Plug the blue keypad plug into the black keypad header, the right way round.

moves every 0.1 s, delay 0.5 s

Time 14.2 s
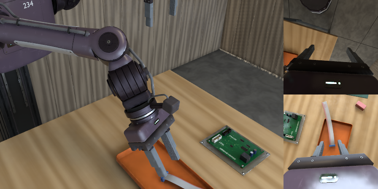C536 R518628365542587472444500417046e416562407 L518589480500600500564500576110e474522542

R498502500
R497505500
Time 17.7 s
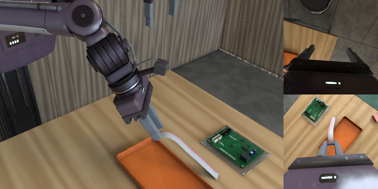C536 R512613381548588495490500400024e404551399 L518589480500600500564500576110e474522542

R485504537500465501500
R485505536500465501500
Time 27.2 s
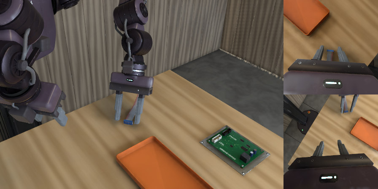C536 R455602375511589544596501474046e387538397 L492635412487588453404500527047e495549518

hold
L499496501
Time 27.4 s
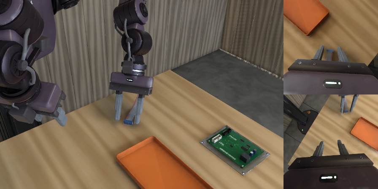C536 R455602375511589544596501474046e387538397 L492635412487588453404500527038e495549518

L499491501
L500483501500499500500
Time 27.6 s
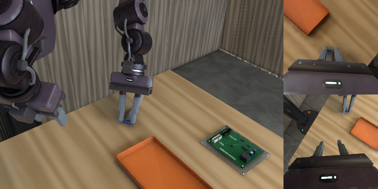C536 R455602375511589544596501474046e387538397 L492635412487588453404500527024e495549518

L502475501499497500500
L509466499499493500500
L519459498499488500500
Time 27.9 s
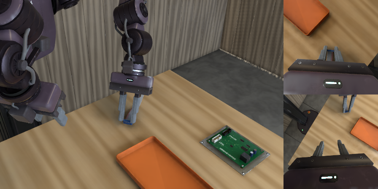C536 R455602375511589544596501474046e387538397 L492635412487588454404500527024e495549518

L529457496498484500500
L535463496498481500500
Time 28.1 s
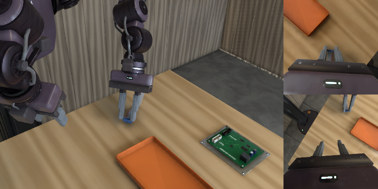C536 R455602375511589544596501474046e387538397 L492633412487588454404500527024e494548518

L541473495498481500500
L546483494497481499500
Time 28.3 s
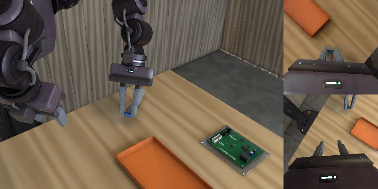C536 R455602375511589544596501474046e387538397 L493626412488587452403500523024e494546520

L550492495497481499500
L552496495497482499500
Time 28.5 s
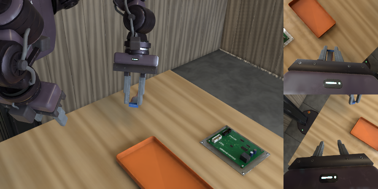C536 R455602375511589544596501474046e387538397 L499617411494587450401500513024e492543521

L552503495498482499500
L549510496498482499500
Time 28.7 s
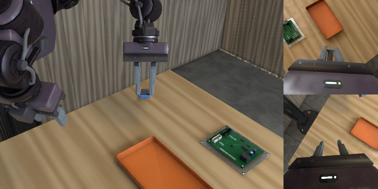C536 R455602375511589544596501474046e387538397 L507609410501586449400500498024e491541522

L546518498497482498500
L544526500497482498500
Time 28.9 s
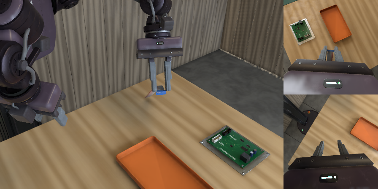C536 R455602375511589544596501474046e387538397 L518607409509585448401500483024e491541520

L536529500498484498500
L525527499499489498500
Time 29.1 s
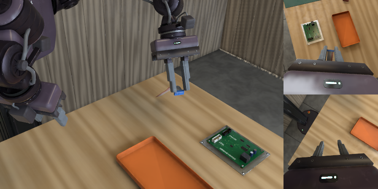C536 R455602375511589544596501474046e387538397 L530606407516584448405499470024e491543517

L514521498499494499500
L506516497499497500500
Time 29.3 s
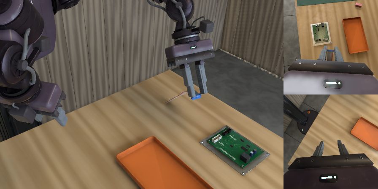C536 R455602375511589544596501474046e387538397 L541609407523583450410499457024e492546512

L502510497
L501506499500499499500
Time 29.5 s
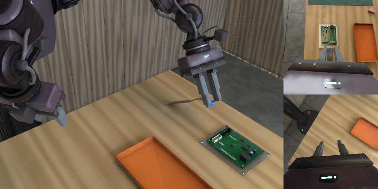C536 R455602375511589544596501474046e387538397 L550616406531582452416499445024e493551509

L500503501
hold
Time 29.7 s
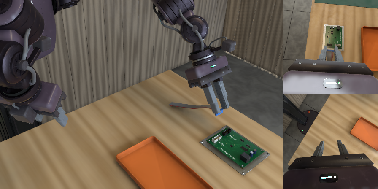C536 R455602375511589544596501474046e387538397 L555622406535581454420500439024e493555505

hold
hold
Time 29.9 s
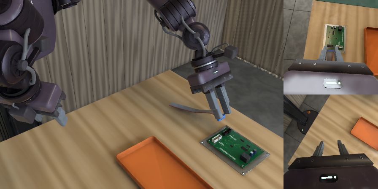C536 R455602375511589544596501474046e387538397 L556625405536581454421499438024e494558503

L499499501
hold
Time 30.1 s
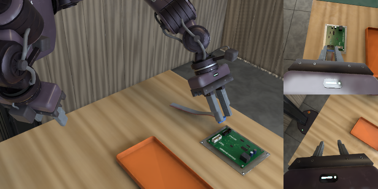C536 R455602375511589544596501474046e387537397 L557626404537581454422500437024e493559502

hold
L500500500
L501501498
L503502496
L505503494
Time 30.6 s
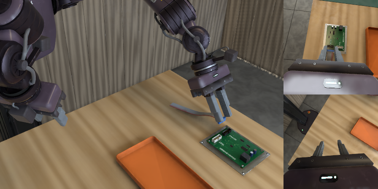C536 R455602375511589544596501474046e387538397 L557626404537581454422500437024e493559502

L506504494
L504505495
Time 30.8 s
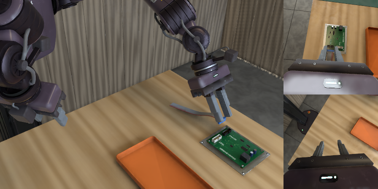C536 R455602375511589544596501474046e387538397 L557626404537581454422500437024e493559502

L502505498e498516489
L500505501
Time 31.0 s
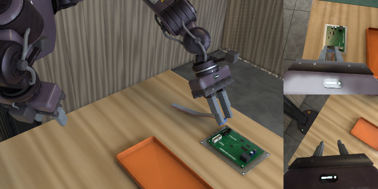C536 R455602375511589544596501474046e387538397 L558627403537581454422500437024e493560501

L500505503
L499503502
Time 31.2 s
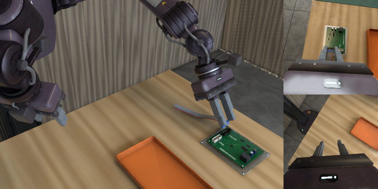C536 R455602375511589544596501474046e387538397 L559628402536581454422500438024e492561498

L498503502
hold
